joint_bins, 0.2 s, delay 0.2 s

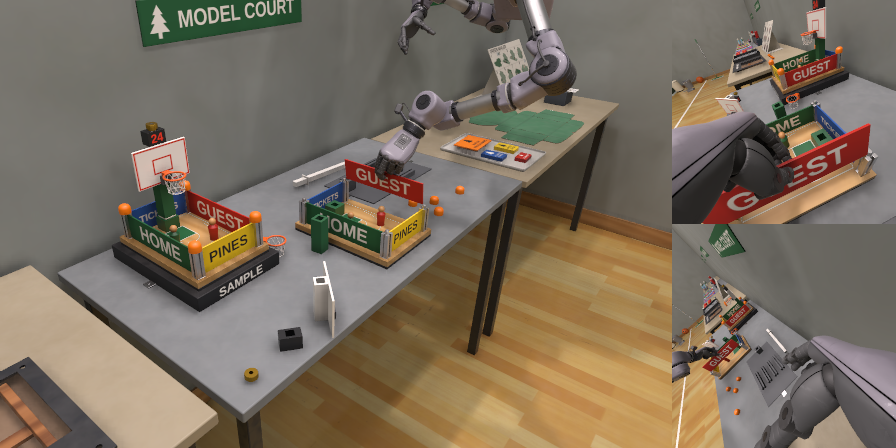R joints 1 50 128 97 -82 44, 349 -213 410, -57 67 -48, 82 38 -43, 96, tips 15 -12 123, 26 105 124, 5 106 125, -16 106 122, -40 102 103. L joints -38 41 107 -6 -50 111, 303 511 161, 28 -18 -94, -37 -93 7, 0, tips 15 -42 122, 21 -55 124, 5 -55 124, -12 -43 56, -28 -39 51. Torso joints 662. Base. Camera 20 1845 753, 26 -83 -49, -95 -31 1

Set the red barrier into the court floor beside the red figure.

128 128 128 128 128 128 255 128 128 128 128 128 128 128 128 128 128 128 128 128 128 128 130 127 125 129 129 126 0 128 128 128 128 128 128 128 128 128 128 128 128 128 128 128 128 128 128 128
